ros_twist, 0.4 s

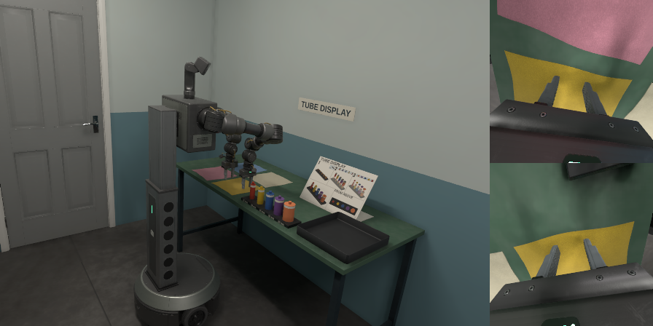R 425 -113 837, 0 0 -100, -100 -3 0, 46. L 421 95 833, 0 0 -100, 100 2 -1, 45. Base. Camera -842 -1748 1636, 58 76 -30, 81 -58 7

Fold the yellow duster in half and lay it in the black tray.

right_twist: {linear: {x: 0.000, y: 0.000, z: -0.016}, angular: {x: 0.00, y: 0.00, z: 0.00}}
right_gripper: {position: 0.046}
left_twist: {linear: {x: 0.000, y: 0.000, z: -0.011}, angular: {x: 0.00, y: 0.00, z: 0.00}}
left_gripper: {position: 0.045}
cmd_vel: {linear: {x: 0.000, y: 0.000}, angular: {z: 0.000}}
